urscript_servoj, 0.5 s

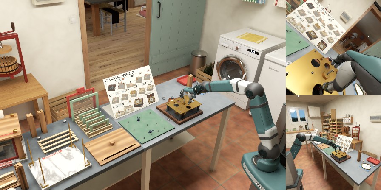R joints 70 25 93 14 0, 302 -615 130, 6 -18 -98, 34 -92 19, 61, tips 15 9 124, 24 84 125, 6 85 125. Torso joints 471. Base. Camera 1059 883 1186, -24 -82 -53, -97 26 3
servoj([1.2184, 0.4417, 1.6158, 0.2450, -0.0058])
rq_move(94)
set_thumb([0.015, 0.009, 0.124])
set_index([0.024, 0.084, 0.125])
set_middle([0.006, 0.085, 0.125])
set_torso([0.471])
set_base([0.000, 0.000, 0.0000])

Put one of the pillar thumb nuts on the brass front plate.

servoj([1.2189, 0.5316, 1.3088, 0.6543, -0.0055])
rq_move(93)
set_thumb([0.015, 0.008, 0.124])
set_index([0.023, 0.085, 0.125])
set_base([0.000, 0.000, -0.0002])
